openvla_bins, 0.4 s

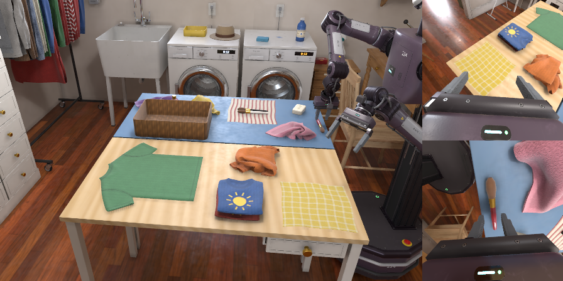R 561 -118 1785, 1 69 72, -100 -2 4, 38. L 479 5 1283, -58 81 1, -58 -42 69, 110. Base. Camera 870, 0 -86 -51

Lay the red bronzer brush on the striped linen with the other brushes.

127 131 130 128 128 128 88 128 128 128 128 128 128 255 128 128 128
